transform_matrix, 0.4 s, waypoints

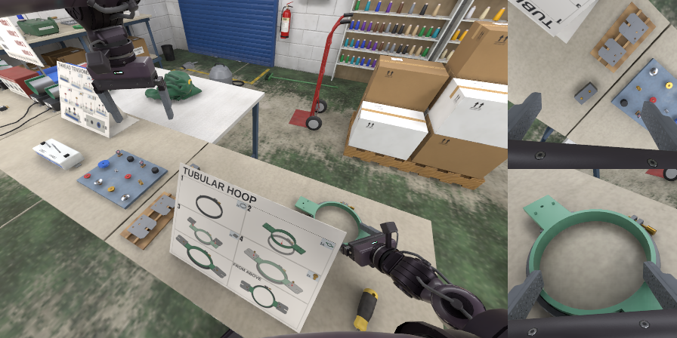R 375 -340 35, 80 13 -58, 16 -99 0, 110. L 579 202 373, 0 0 -100, 0 100 0, 110. Base. Head -7 47. Camera 129 -9 627, 68 -8 -73, -12 -99 0
right matrix: 0.573 0.164 0.803 0.375 0.096 -0.986 0.133 -0.340 0.814 0.001 -0.581 0.035; gripper: 0.110
left matrix: -1.000 0.000 -0.001 0.579 0.000 1.000 0.000 0.202 0.001 0.000 -1.000 0.373; gripper: 0.110
base: 0.000 0.000 0.000
head: -0.123 0.812

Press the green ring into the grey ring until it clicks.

right matrix: 0.600 0.164 0.783 0.379 0.093 -0.986 0.135 -0.345 0.795 -0.008 -0.607 0.055
left matrix: -0.970 0.234 -0.067 0.563 0.233 0.972 0.017 0.205 0.069 0.001 -0.998 0.363; gripper: 0.080
